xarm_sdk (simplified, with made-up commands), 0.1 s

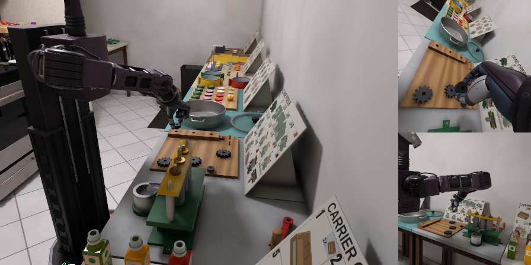R 445 -1 1010, 0 0 -100, 18 98 0, 14, tips 13 21 104, 14 57 105, 5 38 53, -9 35 47, -18 35 43. Base. Camera 863 -798 1408, -35 83 -43, 92 39 2
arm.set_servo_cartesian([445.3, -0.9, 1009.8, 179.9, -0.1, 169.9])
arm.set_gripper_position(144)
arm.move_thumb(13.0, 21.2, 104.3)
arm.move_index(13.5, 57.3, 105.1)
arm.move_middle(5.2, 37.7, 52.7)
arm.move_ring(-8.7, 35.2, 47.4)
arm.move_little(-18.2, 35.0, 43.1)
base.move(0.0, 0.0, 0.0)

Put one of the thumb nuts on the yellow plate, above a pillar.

arm.set_servo_cartesian([483.2, -42.1, 1035.3, 179.8, -0.2, 167.4])
arm.set_gripper_position(0)
arm.move_thumb(13.5, 34.2, 100.6)
arm.move_index(15.1, 43.3, 101.0)
arm.move_ring(-8.9, 35.4, 47.1)
arm.move_little(-17.9, 35.1, 43.2)
base.move(0.1, 0.0, 0.0)
